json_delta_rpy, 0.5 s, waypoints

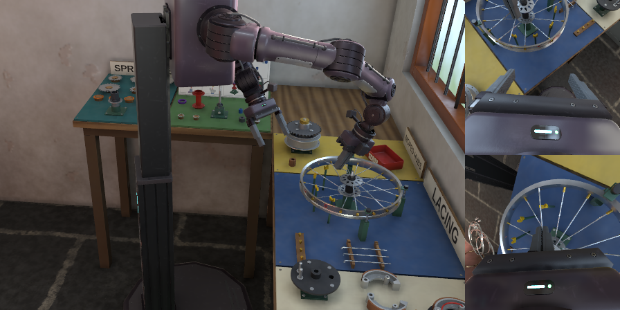R 468 -174 125, -40 13 -91, 90 26 -35, 1. L 283 -49 176, 34 -56 -76, -86 -52 0, 110. Base. Camera -195 -1453 952, 21 84 -50, 98 -22 4

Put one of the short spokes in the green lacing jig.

{"right": {"position": {"x": 0.3, "y": 0.5, "z": -8.0}, "rotation": {"roll": -0.7, "pitch": 0.3, "yaw": 0.0}, "grip": 0.00}, "left": {"position": {"x": 0.2, "y": 0.6, "z": 0.0}, "rotation": {"roll": -0.1, "pitch": 0.0, "yaw": 0.0}}, "base": {"forward": 0.1, "left": 0.0, "turn_left": 0.0}}
